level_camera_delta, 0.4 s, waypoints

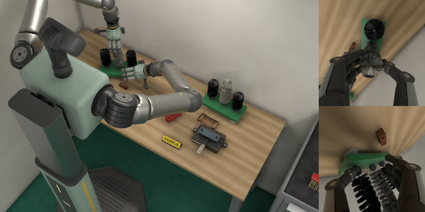R -197 1628 1391, -66 62 43, -73 -38 -57, 63, tips 0 -41 145, 23 39 147, 0 40 147, -23 40 146. L -258 1498 1458, 1 100 1, 6 -1 100, 45, tips 0 30 145, 23 -24 146, 0 -32 147, -23 -25 145. Base. Camera 1696, -2 81 58, 100 3 0

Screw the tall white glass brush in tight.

R500507498498500501508t500491500i500500500m500501500r500501500 L501500499501597502485t500486497i500504500m500514498r500502500 B500500500
